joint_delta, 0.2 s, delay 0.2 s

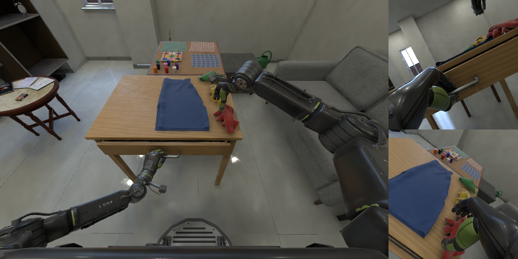R joints 74 33 -69 88 54 -69 49, 605 -109 917, -1 14 -99, 99 12 0, 70, tips 15 4 124, 21 89 125, 4 89 125, -12 90 122, -27 89 109. L joints 15 44 -67 95 -73 -41 131, 467 154 678, 63 -29 -72, -75 3 -66, 0, tips 15 -40 123, 20 -54 125, 4 -50 123, -13 -49 122, -28 -54 109. Torso joints 372. Base. Head 0 50. Camera 101 1 1336, 64 0 -77, 0 -100 0

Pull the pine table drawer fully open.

R500501500502500500501501t500500500i500500500m500501500r500500500l500500500 L481511501526498482491500t505468483i500520490m500505497r500500500l501502499 B500500500
